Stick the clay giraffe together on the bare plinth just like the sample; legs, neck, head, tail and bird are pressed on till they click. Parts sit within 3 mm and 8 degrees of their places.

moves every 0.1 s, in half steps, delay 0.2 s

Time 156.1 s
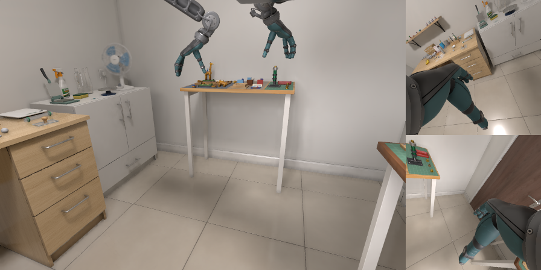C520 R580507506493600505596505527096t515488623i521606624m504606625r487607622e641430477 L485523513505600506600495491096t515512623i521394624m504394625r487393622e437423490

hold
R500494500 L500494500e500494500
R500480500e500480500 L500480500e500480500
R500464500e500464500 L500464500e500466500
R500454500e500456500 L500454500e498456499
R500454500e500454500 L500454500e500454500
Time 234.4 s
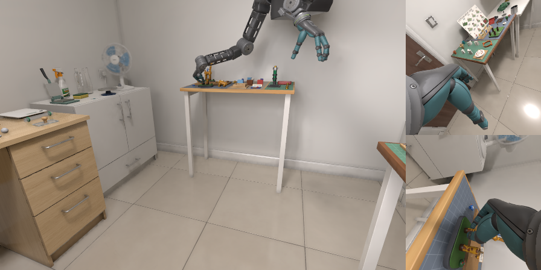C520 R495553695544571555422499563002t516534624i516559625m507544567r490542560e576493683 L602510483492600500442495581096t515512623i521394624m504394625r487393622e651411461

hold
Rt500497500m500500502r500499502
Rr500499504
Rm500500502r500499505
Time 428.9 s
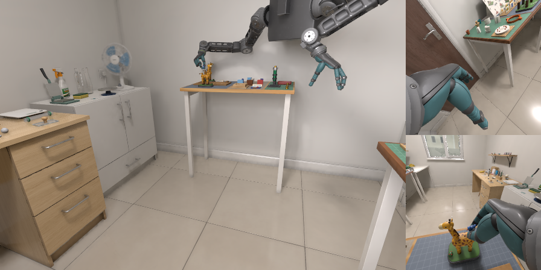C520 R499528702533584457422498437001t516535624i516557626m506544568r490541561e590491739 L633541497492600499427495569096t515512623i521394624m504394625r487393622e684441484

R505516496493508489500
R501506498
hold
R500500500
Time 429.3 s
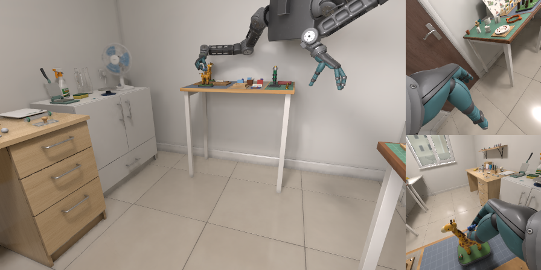C520 R501532700538576447417503445001t516535624i516557626m506544568r490541561e591493738 L633541497492600499427495569096t515512623i521394624m504394625r487393622e684441484

hold
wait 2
R500506496e501496503
R502512492
R502514492
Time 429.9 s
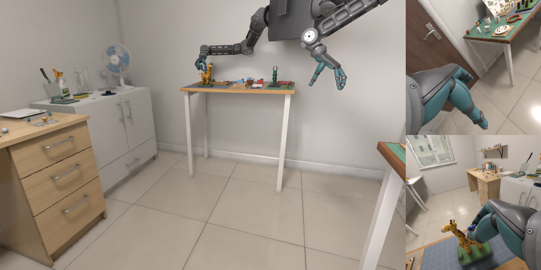C520 R501532699538576447417502445001t516535624i516557626m506544568r490541561e591493738 L633541497492600499427495569096t515512623i521394624m504394625r487393622e684441484

R502514492
R502512497
R501508498
R501504498
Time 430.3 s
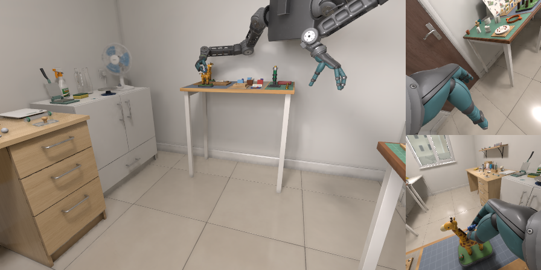C520 R501535698538576447417502444001t516535624i516557626m506544568r490541561e591493738 L633541497492600499427495569096t515512623i521394624m504394625r487393622e684441484

hold
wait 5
R500504500
R500506500
R501506498
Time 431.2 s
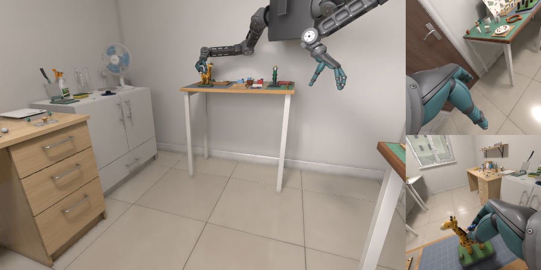C520 R502536697538576447417502444001t516535624i516557626m506544568r490541561e592494738 L633541497492600499427495569096t515512623i521394624m504394625r487393622e684441484

R501506498
R500504500
R500504500
R500504500
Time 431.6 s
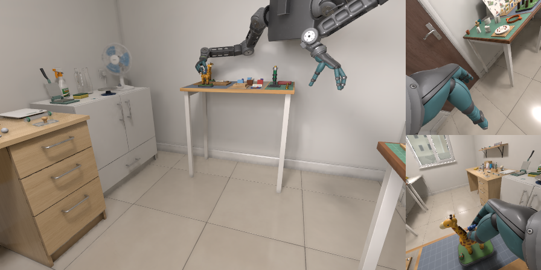C520 R502537697538576447417502444001t516535624i516557626m506544568r490541561e592494737 L633541497492600499427495569096t515512623i521394624m504394625r487393622e684441484

hold
hold
hold
hold
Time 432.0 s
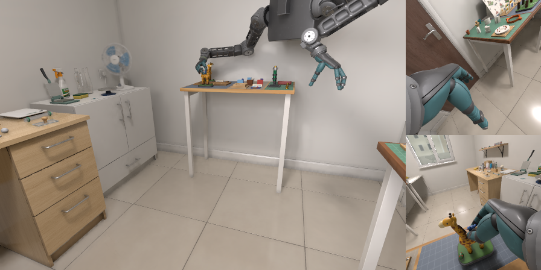C520 R502538697538576447417502444001t516535624i516557626m506544568r490541561e592494737 L633541497492600499427495569096t515512623i521394624m504394625r487393622e684441484

hold
hold
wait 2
R500502500
R500504500
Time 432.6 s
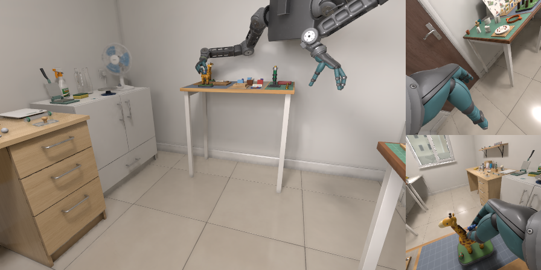C520 R502538697538576447417502444001t516535624i516557626m506544568r490541561e592494737 L633541497492600499427495569096t515512623i521394624m504394625r487393622e684441484

hold
hold
hold
hold
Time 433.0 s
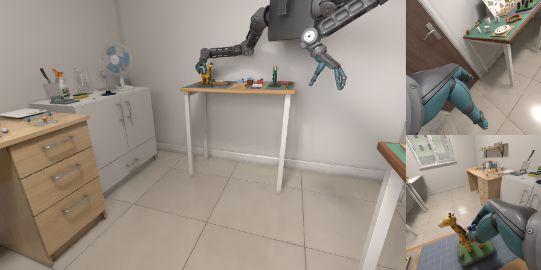C520 R502538697538576447417502444001t516535624i516557626m506544568r490541561e592494737 L633541497492600499427495569096t515512623i521394624m504394625r487393622e684441484

Rt501506498i500494498m500500499r500500499
Rt501507498r500501499
Ri501493498m500500498r500501498
Rt500508498m500500498
Rt500506498i501495498
Rt500502499i500498499m500500501
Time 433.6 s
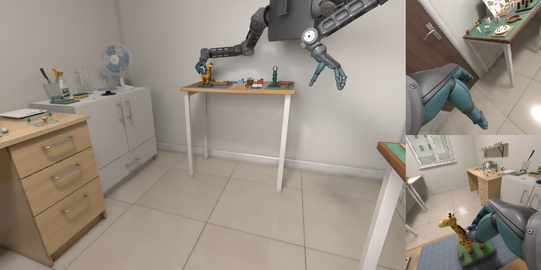C520 R502538697538576447417502444000t517535624i516557626m506544567r490542559e592494737 L633541497492600499427495569096t515512623i521394624m504394625r487393622e684441484

R500500500t500499500i499501500r500500501
Rt500497500i499503500
Rt500495500i499505500
Rt499493500i499508500m500500502r500499503
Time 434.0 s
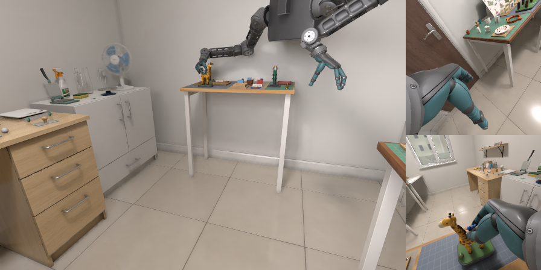C520 R502538697538576447417502444002t516534624i516558626m506544567r490542559e592494737 L633541497492600499427495569096t515512623i521394624m504394625r487393622e684441484

Rt499497500i499509500m500499504r500499505
Ri499505500m500499505r500499505
Ri500501500
Ri500499500m500500502r500499502
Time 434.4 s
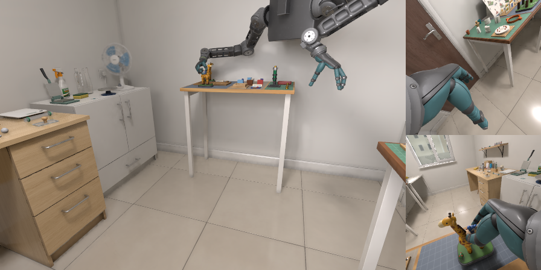C520 R502538697538576447417502444011t516528624i515566625m507543571r490541563e592494737 L633541497492600499427495569096t515512623i521394624m504394625r487393622e684441484

Rm500500502
R501498498501492503500i500499500
R499496497503482506500i500499500
R497494498504476509500
R497494498506474510500
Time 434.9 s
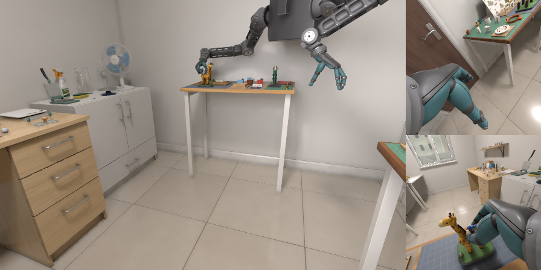C520 R502538697538576448418502443011t516529624i515566625m507543574r490540566e591494737 L633541497492600499427495569096t515512623i521394624m504394625r487393622e684441484

R499494497506472510500
R499494497505472507500
R499494497505474507500
R498494496506474510500e475482504
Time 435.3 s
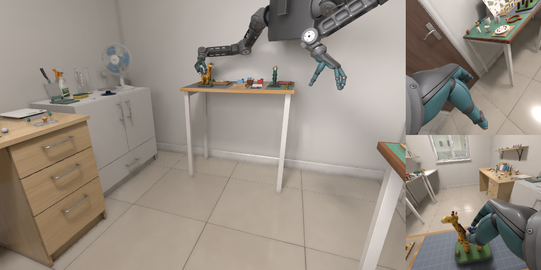C520 R501537697542581459431499428010t516529624i515565625m507543574r490540566e585493737 L633541497492600499427495569096t515512623i521394624m504394625r487393622e684441484

R499496497506474510500
R499496497504474509500
R500496496504474509500
R500498496505472507500
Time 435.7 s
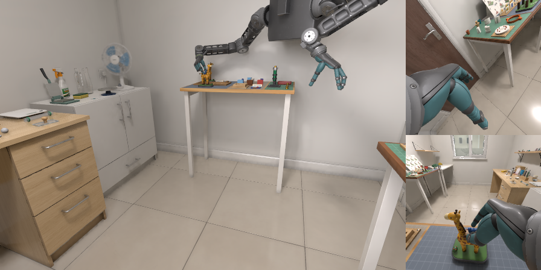C520 R501536697543585471447498416010t516529624i515565625m507543574r490540566e580489738 L633541497492600499427495569096t515512623i521394624m504394625r487393622e684440484

R499498497505472507500
R499496497506474510500
R499498497506474510500
R500500496504474509500
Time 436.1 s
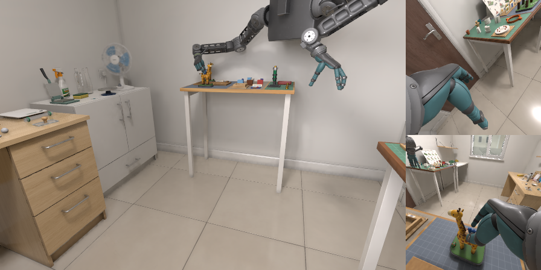C520 R501535697542589482465498406010t516529624i515565625m507543574r490540566e575487738 L633541497492600499427495569096t515512623i521394624m504394625r487393622e684440484

R499500497503478506500
R501498498503482506500
R501498498502488504500
hold
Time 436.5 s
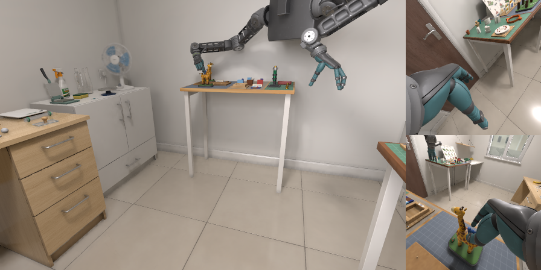C520 R501535697539592493483499401010t516529624i515565625m507543574r490540566e571485737 L633541497492600499427495569096t515512623i521394624m504394625r487393622e684440484

hold
R500500500500500500500
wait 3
R501502503500504500500t500502499i501497499m500501500
R501502503500506500500t500507498i501493498m500500497r500501498e509496505
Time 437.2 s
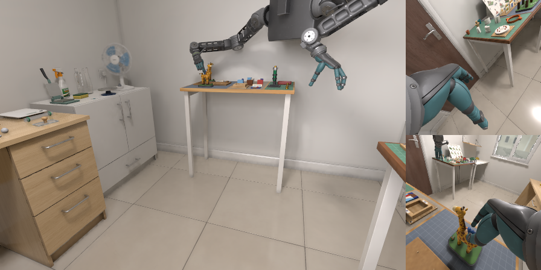C520 R501535697537593496489500401010t516529624i515565625m507543574r490540566e570484737 L633541497492600499427495569096t515512623i521394624m504394625r487393622e684441484

R502502501500508500500t500502500i500498500m499500500r500501500
R499500502501508503500t500504499i500496499m500500498r500500498
R502500501501508503500m500500497r500500497
R502500501500508500500t500504499i500496499
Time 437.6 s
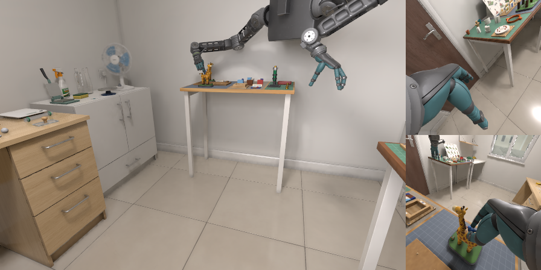C520 R501535697537593494484500401005t516532623i516561625m506543573r490541565e571483738 L633541497492600499427495569096t515512623i521394624m504394625r487393622e684441484

R501502503500506500500m500500497r500500497
R499500502500506500500m500500497r500500497
Rt500503500m500500497
Ri500497499m500500497r500501497
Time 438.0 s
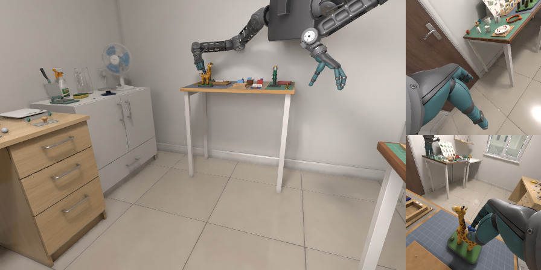C520 R501535697536593493479500402002t515534623i516559624m507543569r490541561e573485738 L633541497492600499427495569096t515512623i521394624m504394625r487393622e684441484

Rm500500497
Rt500502500i500499500m500501499
Rt500503499i500498500r500500501
Rt500504499i500497500
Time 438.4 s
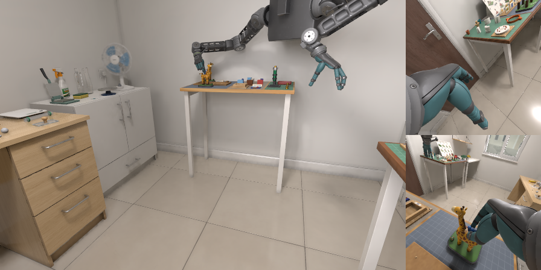C520 R501535697536593492478500403002t515534624i516559624m507544566r490541558e574485738 L633541497492600499427495569096t515512623i521394624m504394625r487393622e684441484

Rt501505499i501495499r500501500
Rm500500499
Ri501495499
Rt500505499r500500499
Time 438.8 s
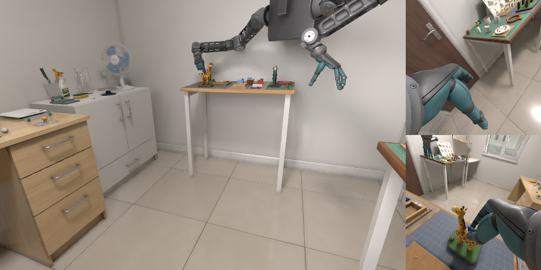C520 R501535697536593492478500403002t515535624i516559625m507544566r490542559e574485738 L633541497492600499427495569096t515512623i521394624m504394625r487393622e684441484

Ri500494498
Rt500506498
hold
hold
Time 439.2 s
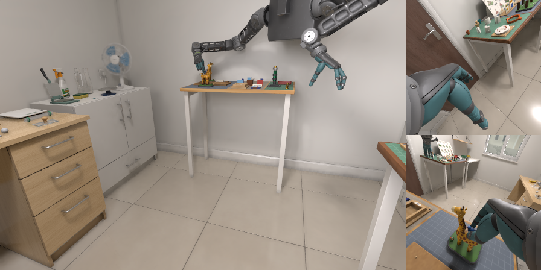C520 R501535697536593492478500403002t515534624i516559625m507544565r490542557e574485738 L633541497492600499427495569096t515512623i521394624m504394625r487393622e684441484

R500502500500502500500
R502502501500504500500
R502502501500506500500
R500502500500506500500
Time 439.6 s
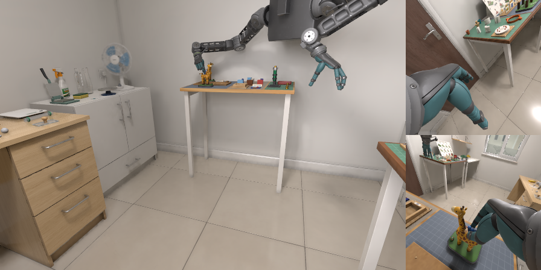C520 R501535697536593492477500403002t515535624i516558625m507544565r490542557e574485738 L633541497492600499427495569096t515512623i521394624m504394625r487393622e684441484

R500500500500506500500
R500500500500506500500
R500502500500506500500
R500502500500506500500
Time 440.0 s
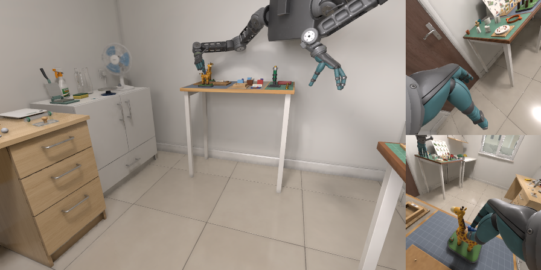C520 R501535697535593490473500404002t515535624i516558625m507544565r490542557e575486738 L633541497492600499427495569096t515512623i521394624m504394625r487393622e684441484

R502500501500506500500
R502500501500506500500
R500502500500506500500
R500502500500506500500
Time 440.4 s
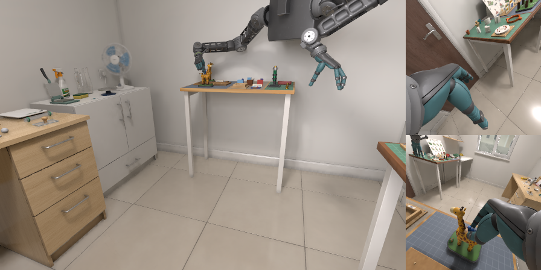C520 R501535697535593488468500405002t515535624i516559625m507544565r490542557e577487739 L633541497492600499427495569096t515512623i521394624m504394625r487393622e684441484

R500500500500506500500
R502500501500506500500
R502500501500506500500
R500502500500504500500
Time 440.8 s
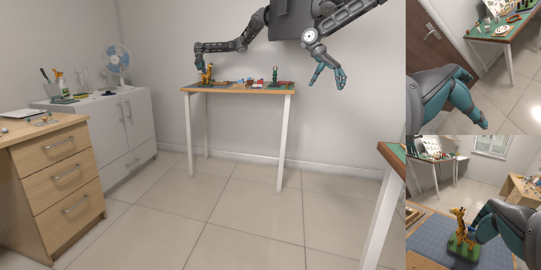C520 R501535697534593487464500407002t515535624i516558625m507544565r490542557e579487739 L633541497492600499427495569096t515512623i521394624m504394625r487393622e684441484

R500502500500504500500
R500500500500504500500
hold
R500502500500502500500
